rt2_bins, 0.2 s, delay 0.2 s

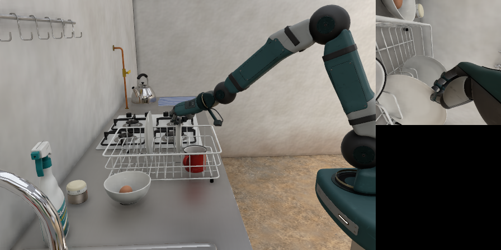R 553 -367 1109, 18 -72 -67, 98 10 16, 0, tips 16 45 123, 24 59 124, 5 58 124. Camera 556 709 1435, -3 -95 -30, -100 3 -2

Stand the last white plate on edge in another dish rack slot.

0 127 127 128 128 128 128 255 128 128 128 128 128 128 128 128 128
